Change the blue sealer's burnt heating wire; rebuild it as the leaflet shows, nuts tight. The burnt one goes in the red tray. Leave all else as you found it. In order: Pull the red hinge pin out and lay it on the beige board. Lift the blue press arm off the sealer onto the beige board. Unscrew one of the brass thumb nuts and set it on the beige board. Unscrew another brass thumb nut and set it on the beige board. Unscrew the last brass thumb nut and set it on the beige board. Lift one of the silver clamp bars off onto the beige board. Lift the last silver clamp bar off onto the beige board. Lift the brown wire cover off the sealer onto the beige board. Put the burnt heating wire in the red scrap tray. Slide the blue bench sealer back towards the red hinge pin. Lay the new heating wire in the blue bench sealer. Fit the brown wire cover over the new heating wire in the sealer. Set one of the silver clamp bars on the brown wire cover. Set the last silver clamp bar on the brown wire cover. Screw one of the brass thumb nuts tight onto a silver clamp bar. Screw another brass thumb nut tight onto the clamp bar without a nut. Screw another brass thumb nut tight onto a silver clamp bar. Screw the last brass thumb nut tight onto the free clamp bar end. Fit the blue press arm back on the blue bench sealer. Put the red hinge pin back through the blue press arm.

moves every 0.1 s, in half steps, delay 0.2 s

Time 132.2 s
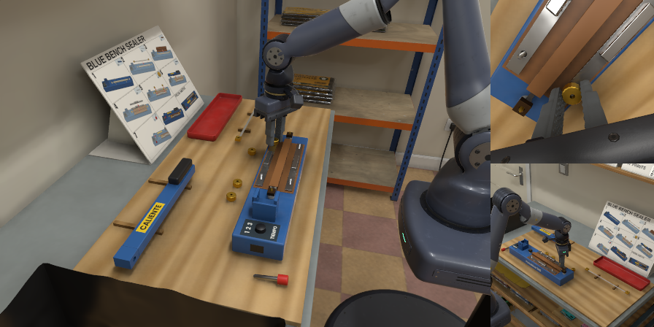C533 R520618462500600500442500418021e583511433

R500498502500382500500
R500498500500384500500
R500498500500382500500
R500498500500382500500
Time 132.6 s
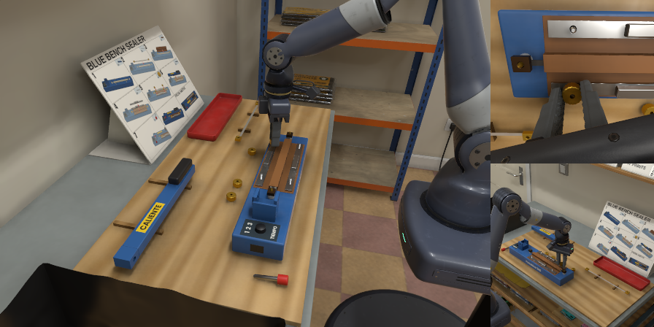C533 R520618462500600500528500404021e583511433

R500498500500380500500
R500498500500382500500
R502498500500384500500
R502498500500384500500
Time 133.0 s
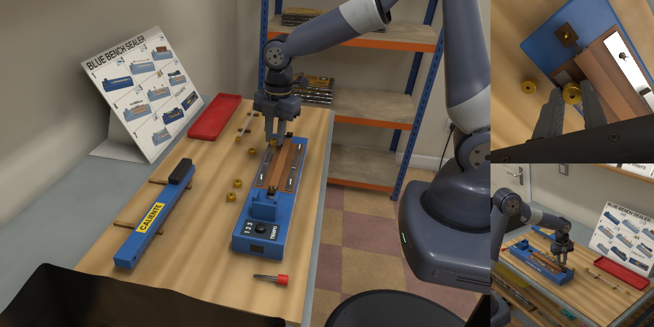C533 R520618462500600500593500462021e583511433

R502498500500382500500
R502498500500382500500
R502498500500392500500
R502498500500432500500
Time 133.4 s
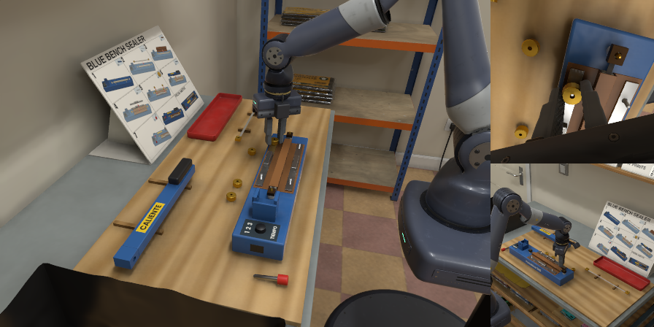C533 R520618462500600500581500558021e583511433

R502498500500476500500
hold
hold
R502498500500500500510
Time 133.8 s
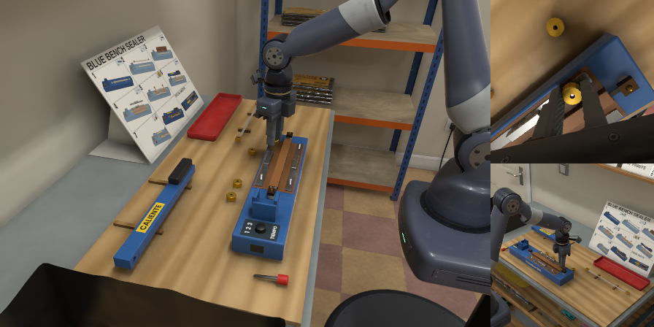C533 R520618462500600500560500580021e583511433

hold
hold
hold
R502498500500508500500
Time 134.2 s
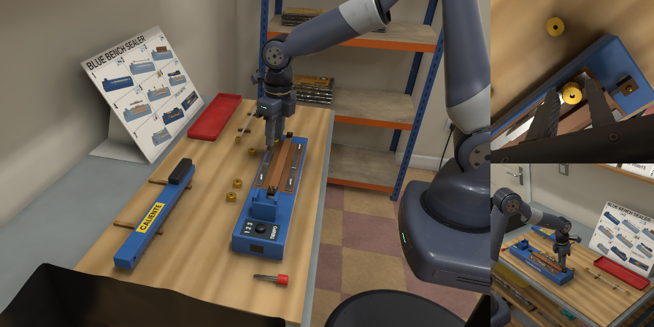C533 R520618462500600500560500580031e583511433

R502494500500550500500
R502492500500594500500
R502494500500614500500
R502496500500618500500
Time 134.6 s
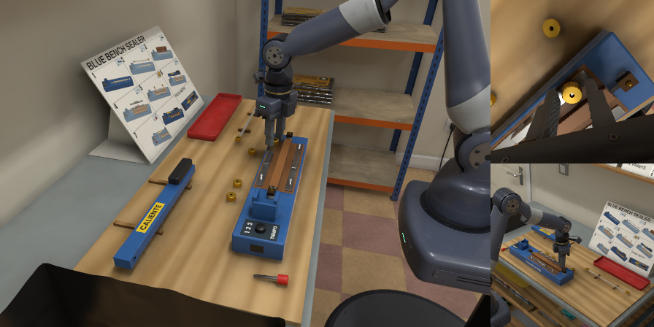C533 R520617462500600500579500562031e583510433

R502498500500616500500
R502500500500618500500
R502500500500618500500
R500498500500618500500
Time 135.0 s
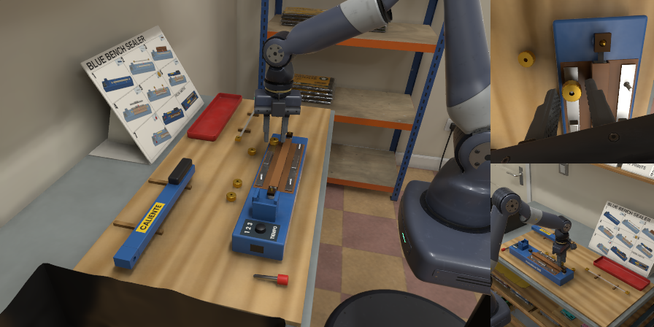C533 R520616462500600500597500477031e583510433

R500498500500616500500
R502500500500616500500
R502500500500616500500
R502498500500616500500
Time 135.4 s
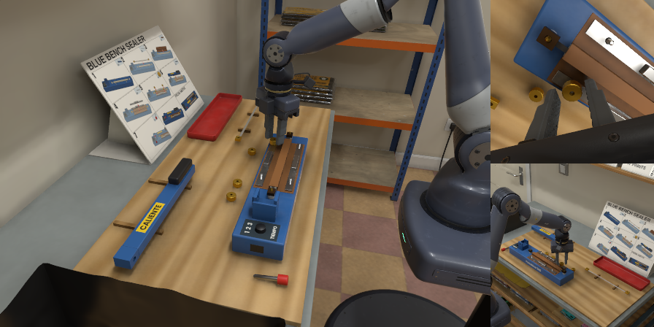C533 R520616462500600500543500410031e583510433

R502498500500618500500
R502498500500620500500
R500500500500618500500
R500500500500618500500
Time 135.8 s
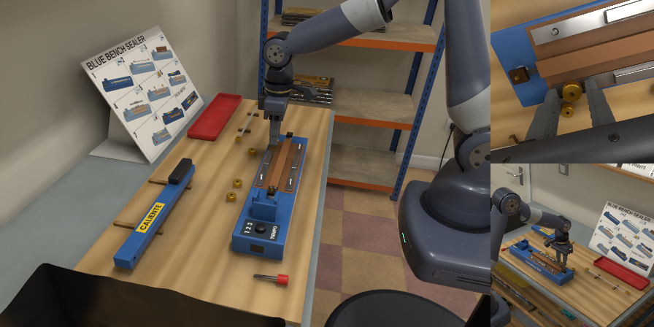C533 R520616462500600501456500410031e583510433

R502498500500616500500
R502498502500618500500
R502500502500618500500
R502500500500618500500
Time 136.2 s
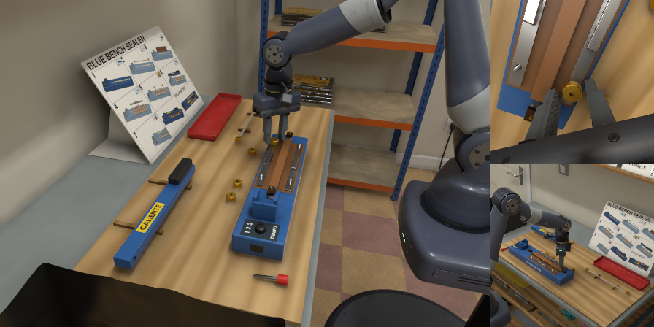C533 R520616462500600500402500478031e583510433

R502498500500618502500
R502498500500616500500
R502500500500616500500
R500500500502616500500
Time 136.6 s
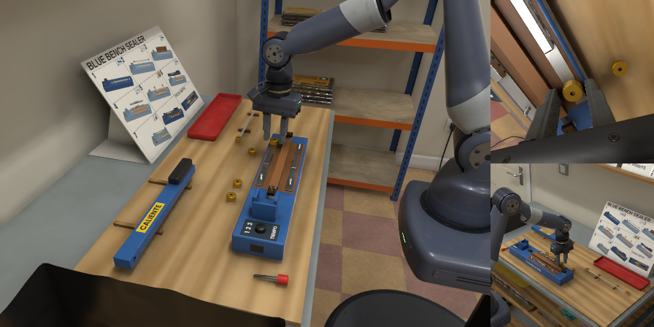C533 R520616462500600500422500563031e583510433

R500504500502618500500
R502508500500610500480
R502506500500570500500
R502500500500524500500
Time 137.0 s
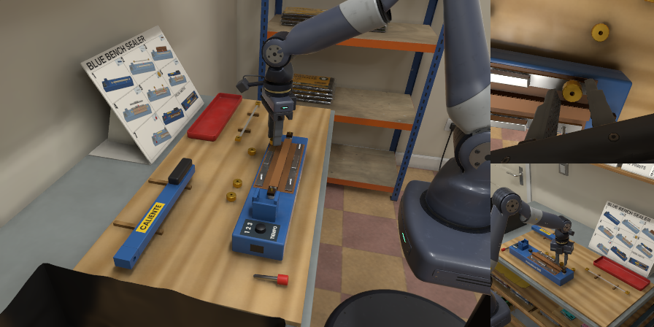C533 R520618462500600500509500600027e583511433

hold
R502498500500490500500
R502498500500450500500
R502498500500406500500
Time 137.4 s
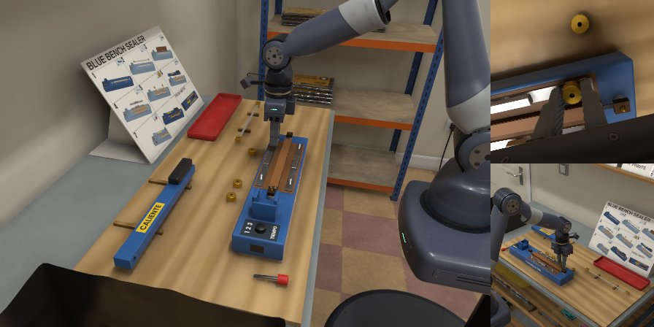C533 R520618462500600500519500598021e583511433

R502498500500386500500
R502498500500382500500
R502498500500382500500
R502498500498382500500
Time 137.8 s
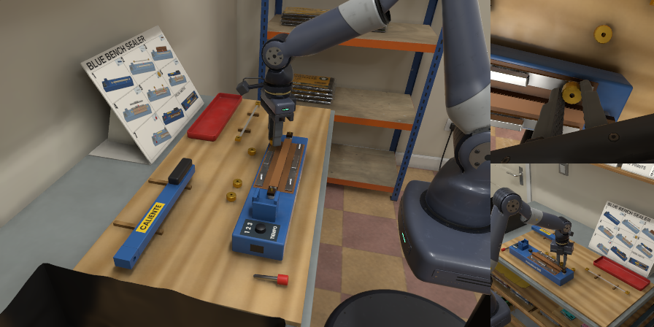C533 R520618462500600500451500587021e583511433

R502498500498380500500
R502498500498382500500
R502498498500384500500
R502498498500382500500
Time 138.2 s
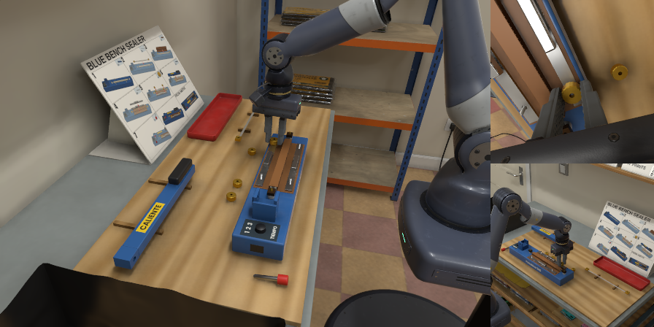C533 R520618462500600501401500516021e583511433

R502498498498382500500
R502498498498382500500
R502498500500384500500
R504498500500382500500
